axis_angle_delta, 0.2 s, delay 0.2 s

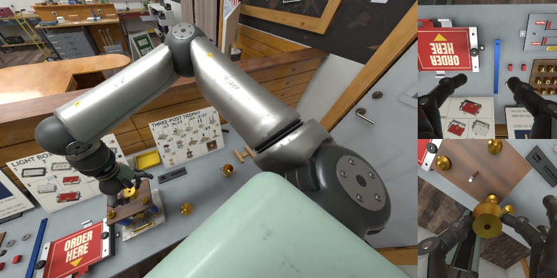R 429 49 289, -1 1 -100, 47 -88 -1, 37, tips 0 -28 145, 23 79 144, 0 27 146, -23 78 145. L 514 500 262, -1 0 -100, 33 94 0, 55, tips 0 37 144, 23 -102 129, 0 -36 147, -23 -103 129. Base. Camera 117 -46 785, 51 -42 -75, -63 -77 0

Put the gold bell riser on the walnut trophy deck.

right position: 2.2 2.8 1.4; rotation: 0.06 -0.05 1.00 6.2; gripper: 2.2; thumb: 0.0 1.3 -0.3; index: 0.0 -0.2 0.1; middle: 0.0 -1.9 -0.6; ring: 0.0 0.1 0.0
left position: 0.0 0.0 0.0; gripper: 5.6; thumb: 0.0 0.0 0.0; index: 0.0 0.1 0.0; middle: 0.0 0.0 0.0; ring: 0.0 0.1 0.0
